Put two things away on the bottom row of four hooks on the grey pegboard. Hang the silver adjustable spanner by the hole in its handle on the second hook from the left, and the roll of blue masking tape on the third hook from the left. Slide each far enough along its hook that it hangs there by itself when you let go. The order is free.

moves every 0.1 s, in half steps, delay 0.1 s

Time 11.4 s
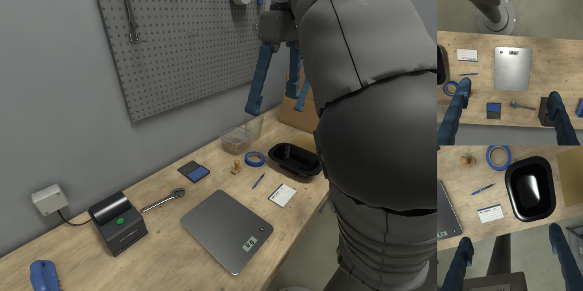C535 R588582434500600500577500564124e667541445 L530546353500600500423500436124e532523280

hold
L498520494506502498500
L496552485512508493500
L493574479517510488500
L491578478517512488500e448560429
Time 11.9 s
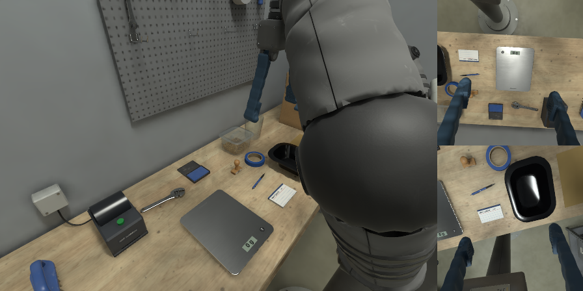C535 R588582434500600500577500564124e667541445 L530551352502600503422503438124e528525278

L492574482518510490500e506528417
L494570481518510490500e542510410
L488584477521512489500e540522400
L479606472529516486500e514554392
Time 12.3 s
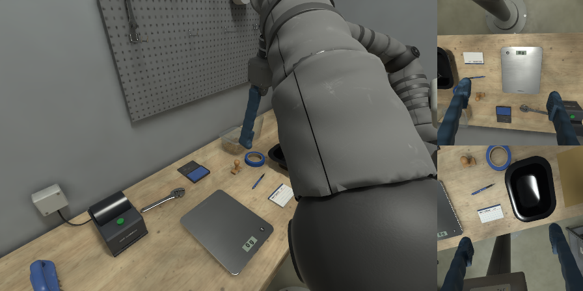C535 R588582434500600500577500564124e667541445 L528563348508599512419513443124e524532266

L470624471532520484500e481590390
L466632471535524485500
L457634477537526489500
L450630480535528491500
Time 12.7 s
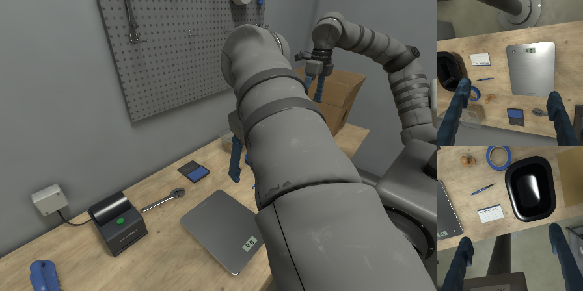C535 R588582434500600500577500564124e667541445 L523583344518594528415529457124e523544249

L450612489531526496500
L455588496523522499500
L459568500516518502500
L461556501514516503500e471596499
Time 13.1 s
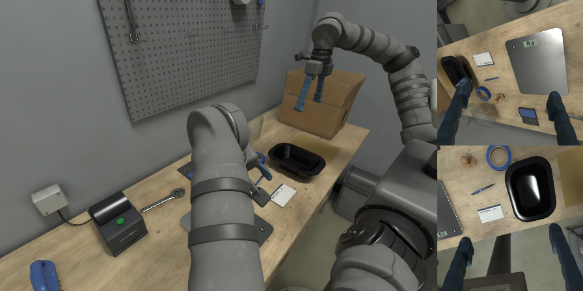C535 R588582434500600500577500564124e667541445 L515600342526587541411539475124e510575239

L451560503515518504500e497552488
L430570508518524507500
L407580516520528511500
L389580526520532515500
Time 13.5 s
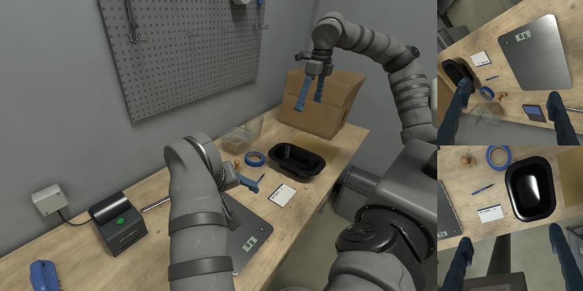C535 R588582434500600500577500564124e667541445 L507610343529584546408538489124e508586238

L379572537518534521500
L374560545513536525500e421632595
L373552554507534527460e415644626
L373544565502534530460e421616645
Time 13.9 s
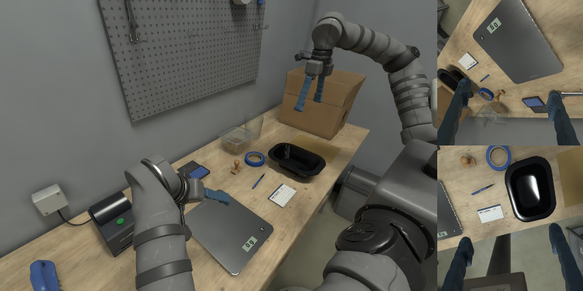C535 R588582434500600500577500564124e667541445 L487621348530582549405528511124e501597244

L378540576496534532460
L381536583489536535460
L385534588486536539460
L389536591481538541467
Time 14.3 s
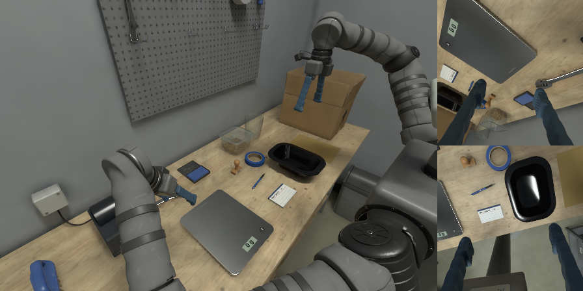C535 R588582434500600500577500564124e667541445 L467628360525587542406513530074e490612267

L394544593478538540500
L401554595474540541500
L412566594470540541500
L425578593467540540500
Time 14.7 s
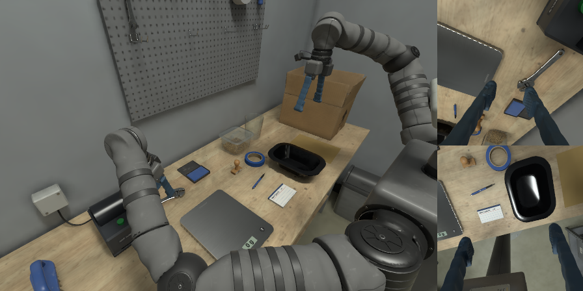C535 R588582434500600500577500564124e667541445 L450636375514595527414499550046e484607291

L439590591465538539500e509478638
L453604588463538535500e517484632
L467610580464536533500e525496624
L480614570467532529500e529508614
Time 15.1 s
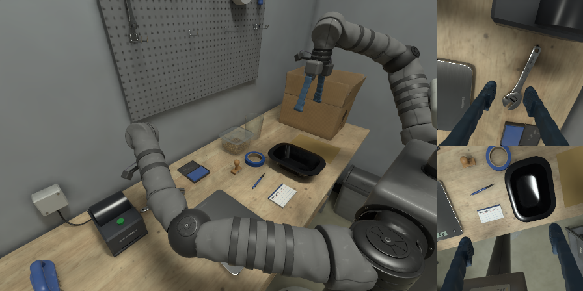C535 R588582434500600500577500564124e667541445 L441651389499600506428495569046e485603313

L488610559471526523500e530520600
L497600549476522519500
L502578536482516514500
L504550520489510509500
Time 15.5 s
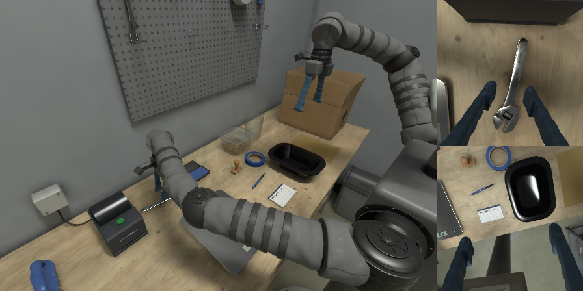C535 R588582434500600500577500564124e667541445 L439668398486599491440499580046e490605331

hold
L502508504
hold
hold
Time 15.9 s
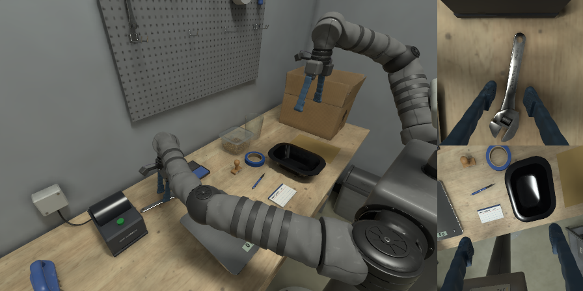C535 R588582434500600500577500564124e667541445 L439672400483598488442500582046e492607336

hold
L496518502
L494532502
L494542502
L496538502
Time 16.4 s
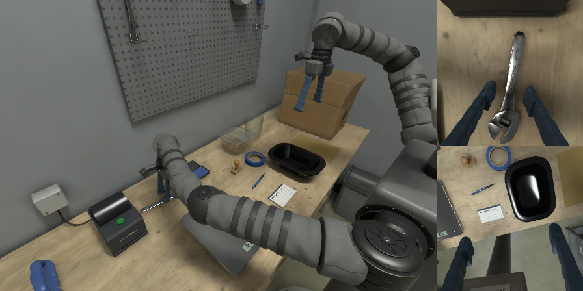C535 R588582434500600500577500564124e667541445 L439674400483598488442500582046e492608336

L498528501
L500518500
L500510500
hold
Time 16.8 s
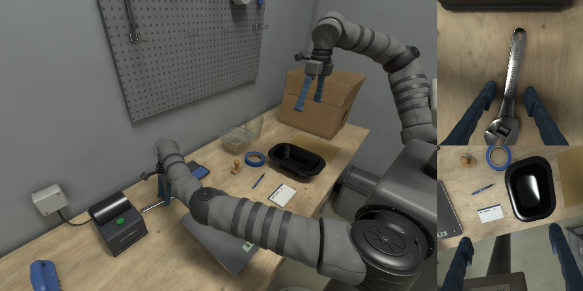C535 R588582434500600500577500564124e667541445 L438679401483598488442500582046e493611337

hold
L500508500500500500490
L500508500500500500490
L500508500500500500490
hold
L500508500500500500490
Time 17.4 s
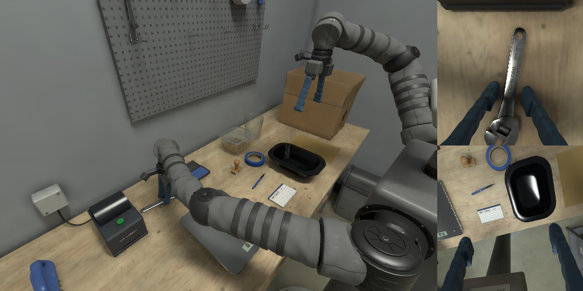C535 R588582434500600500577500564124e667541445 L438679401483598488442500582037e493611337

L500508500500500500490
L500508500500500500490
hold
L499506498500500500473
hold
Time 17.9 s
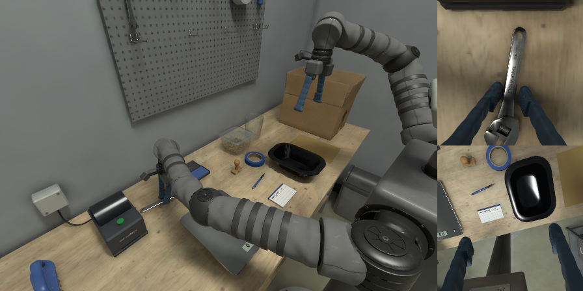C535 R588582434500600500577500564124e667541445 L439679401483598488442500582027e493611337

hold
hold
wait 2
L501480497
L504452494500502500500
